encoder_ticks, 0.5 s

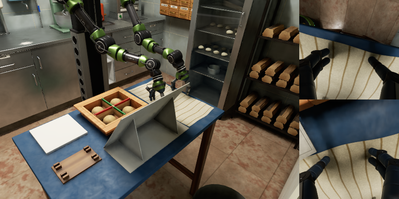R joints -18 38 49 -23 -53 -143, 723 -53 26, -1 0 -100, -98 19 1, 87, tips 0 -53 145, 12 51 147, -12 52 146. L joints -6 33 57 -12 -52 -161, 728 167 25, -1 0 -100, 99 15 -1, 87, tips 0 53 146, 12 -51 147, -12 -51 147. Torso joints 698. Base. Camera 1427 -855 731, -58 61 -54, 70 71 3
1848,2480,2605,1790,1442,416,87,0,-53,145,12,51,147,-12,52,146,1975,2428,2695,1911,1453,217,87,0,53,146,12,-51,147,-12,-51,147,698,0,0,2048

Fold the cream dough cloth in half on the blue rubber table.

1848,2488,2569,1781,1467,433,88,0,-54,145,12,52,146,-12,52,146,1976,2430,2669,1907,1479,223,88,0,53,146,12,-52,147,-12,-52,147,698,0,0,2048
